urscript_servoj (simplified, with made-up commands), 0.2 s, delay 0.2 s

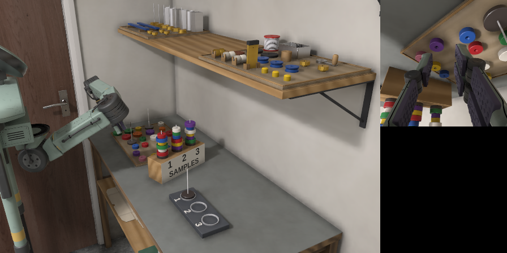R joints 26 118 -78 117 -80 107 -48, 616 182 133, 35 -31 -89, 65 76 -1, 30. Torso joints 576. Base. Camera 206 -1404 822, 41 82 -39, 89 -45 -2
servoj([0.4456, 2.0550, -1.3536, 2.0437, -1.3921, 1.8676, -0.8464])
rq_move(191)
set_torso([0.576])
set_base([0.000, 0.000, 0.0000])

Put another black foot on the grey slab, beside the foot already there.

servoj([0.1196, 2.0210, -1.5545, 1.7749, -1.4696, 1.8532, -0.7993])
